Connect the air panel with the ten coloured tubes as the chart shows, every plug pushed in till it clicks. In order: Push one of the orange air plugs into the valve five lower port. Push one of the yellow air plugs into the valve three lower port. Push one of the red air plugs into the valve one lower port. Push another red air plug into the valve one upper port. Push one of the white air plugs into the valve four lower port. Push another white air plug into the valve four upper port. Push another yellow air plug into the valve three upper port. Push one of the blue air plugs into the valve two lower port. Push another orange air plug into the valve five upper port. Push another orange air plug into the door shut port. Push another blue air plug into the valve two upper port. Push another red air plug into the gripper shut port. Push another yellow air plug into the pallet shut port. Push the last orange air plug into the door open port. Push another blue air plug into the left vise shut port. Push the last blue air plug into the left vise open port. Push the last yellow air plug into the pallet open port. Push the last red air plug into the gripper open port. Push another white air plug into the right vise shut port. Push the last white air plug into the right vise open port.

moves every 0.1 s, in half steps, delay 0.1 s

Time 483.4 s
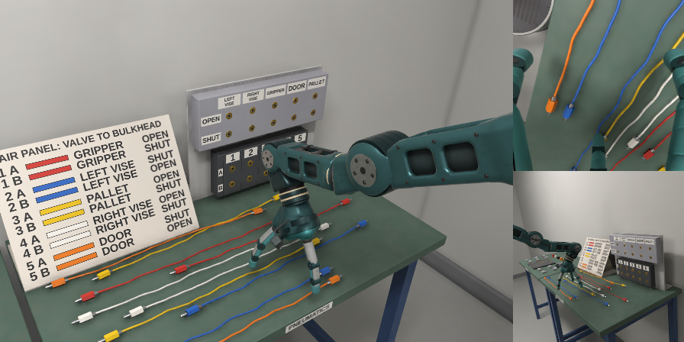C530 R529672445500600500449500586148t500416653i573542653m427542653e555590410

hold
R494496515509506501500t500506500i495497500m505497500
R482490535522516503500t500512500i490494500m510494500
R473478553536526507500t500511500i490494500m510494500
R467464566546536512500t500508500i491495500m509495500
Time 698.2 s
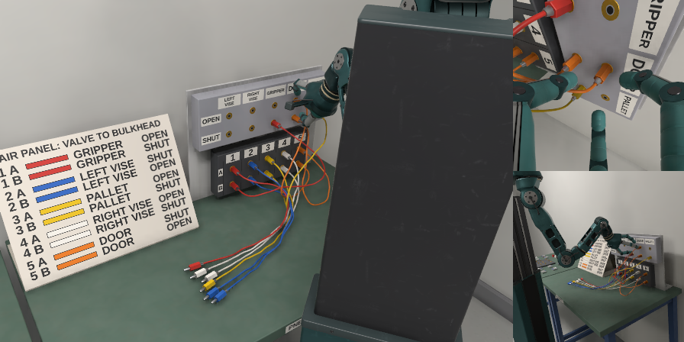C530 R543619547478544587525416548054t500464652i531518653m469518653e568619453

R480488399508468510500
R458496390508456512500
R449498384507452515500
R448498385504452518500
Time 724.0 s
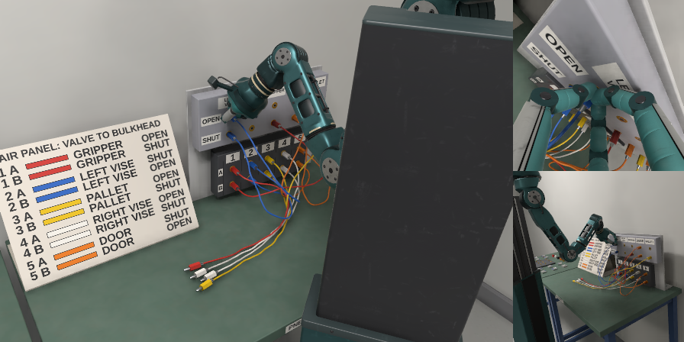C530 R492620526464564568561461569000t500489651i499499646m488507651e552616456

R490504514t500520488i486492488m525486481
R494504508t500503496i503502499m509495493
R497504503t500484501i524514506m489506500
R501504497t500479502i531518507m481511502
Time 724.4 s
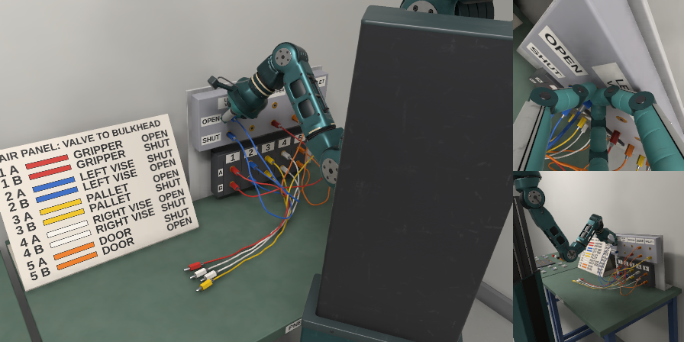C530 R492620526464563568561461569001t500489651i499500646m489507651e552616456

R506502492t500476503i536521509m479512503
R509494489t500488501i537521508m487508502
R518486477t500496500i534519505m496502500
R526478462t500501500i527516502
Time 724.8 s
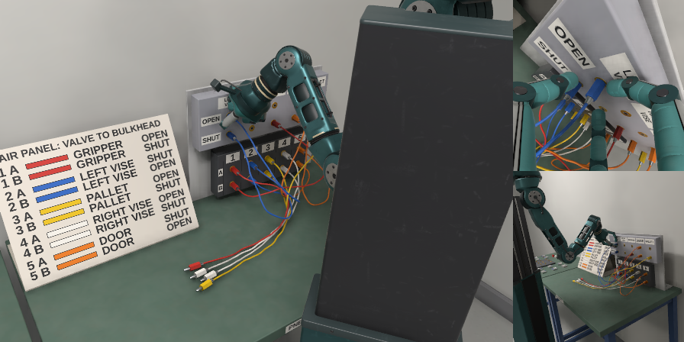C530 R494620523463563569561460569048t500464653i521512650m469518653e554618453

R527476441501490502500i519511501
R521478424501476504500i498499500
R507484413502462508500i486492500
R492492412504450511500i485491500
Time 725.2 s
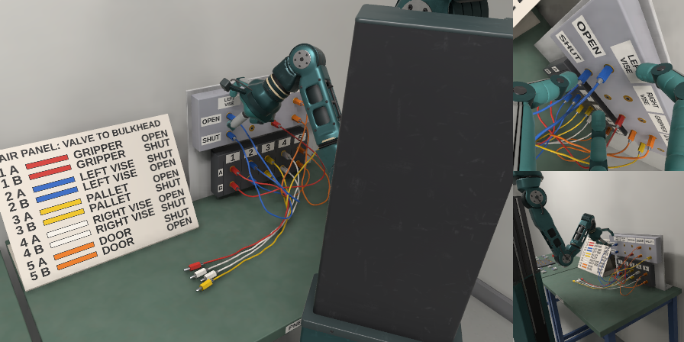C530 R498615512457561566556461573066t500465653i546527653m469518652e558620447

R482498413504446513500i490494500
R479502416505446515500
R480506418507448516500
R482512418507450516500
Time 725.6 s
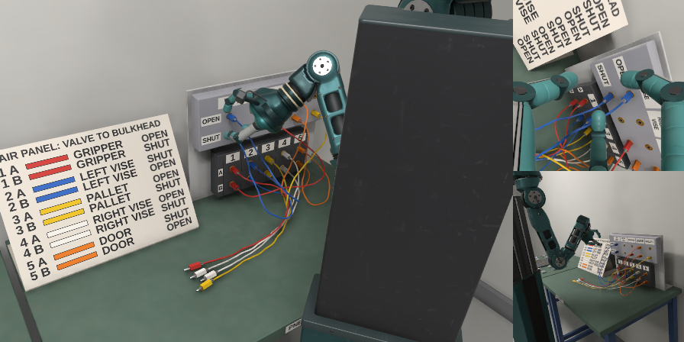C530 R494614493431554548530462587055t500465653i531518653m469518652e564622440

R483528417507452515500
R488546420509454510500
R493568427513454506500
R495586432516452503500
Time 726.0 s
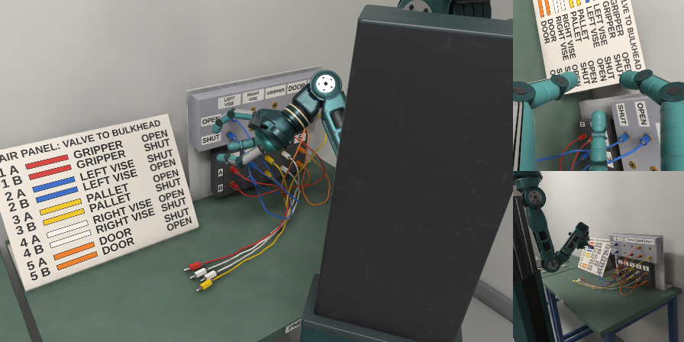C530 R490619475413544523503457590054t500465653i531518653m469518652e569623431

R496598436515450501500
R498602435517446501500
R500604437516442499500
R499602439516440499500
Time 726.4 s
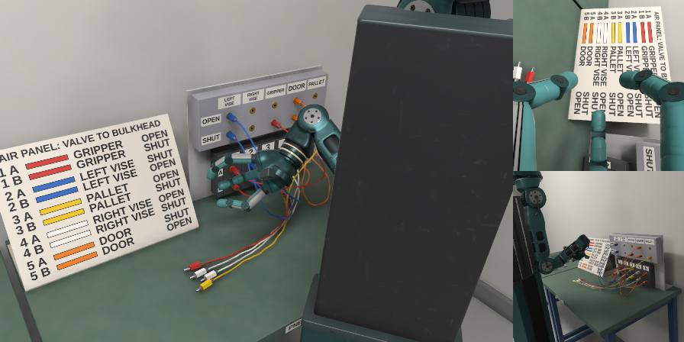C530 R489639460409541496473447580054t500465653i531518653m469518652e573623425

R497596446512444498500
R494590456506450494500
R493582471502462487500
R491574484498472480500
